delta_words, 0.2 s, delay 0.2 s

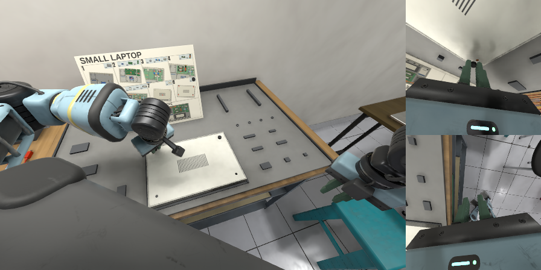R 344 390 124, 0 100 1, 62 0 -78, 20. L -168 411 286, -27 93 27, -70 1 -72, 12. Base. Head 21 50. Camera 476, 0 77 64, 100 0 0

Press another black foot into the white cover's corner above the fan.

R right 0 L left 11 down 6 near 4 close 12 B500500500
